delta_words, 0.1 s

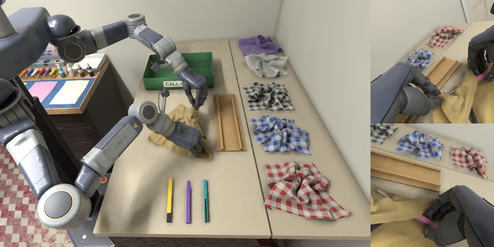R -20 619 537, 8 95 30, 96 1 -28, 16, tips 15 31 124, 21 62 125, 4 62 125, -12 63 122, -28 65 109. L 5 552 667, 8 96 -25, -85 20 49, 0, tips 17 -40 125, 23 -53 127, 8 -50 126, -12 -47 122, -27 -49 109. Base. Camera 641, -5 70 72, 100 7 0

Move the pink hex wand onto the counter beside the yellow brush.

R right 0 close 5t500505500i500496500m500495500r500495500l501495500 L right 0 open 1t504460477i496526487m497511494r500499499l500500500
